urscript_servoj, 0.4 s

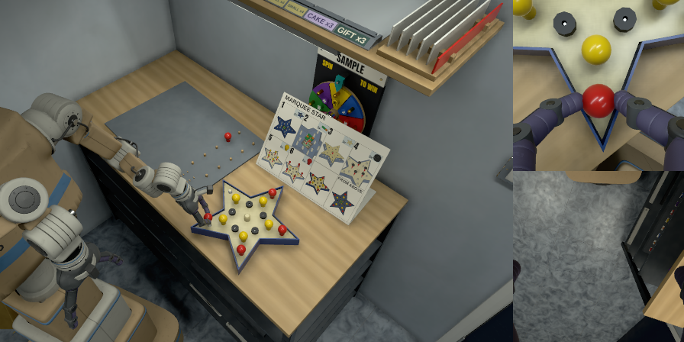R joints 128 -8 -99 79 -84 40 85, 346 -21 363, 0 0 -100, 0 100 0, 126, tips 0 -74 146, 0 74 147. L joints 0 27 -16 122 36 -102 110, 360 384 85, 33 21 -92, 55 -84 0, 22, tips 0 20 146, 0 -19 146. Torso joints 626. Base. Camera 777 -189 1158, -25 58 -77, 91 41 1
servoj([2.2426, -0.1383, -1.7293, 1.3703, -1.4644, 0.6969, 1.4918]) # right
rq_move(0) # right
set_thumb([0.000, -0.074, 0.146]) # right
set_index([0.000, 0.074, 0.147]) # right
servoj([-0.0050, 0.4680, -0.2840, 2.1335, 0.6285, -1.7718, 1.9230]) # left
rq_move(210) # left
set_thumb([0.000, 0.020, 0.146]) # left
set_index([0.000, -0.019, 0.146]) # left
set_torso([0.626])
set_base([0.000, 0.000, 0.0000])

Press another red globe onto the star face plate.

servoj([-0.0087, 0.4634, -0.2918, 2.1230, 0.6286, -1.7564, 1.9276]) # left
rq_move(240) # left
set_thumb([0.000, 0.007, 0.141]) # left
set_index([0.000, -0.001, 0.139]) # left
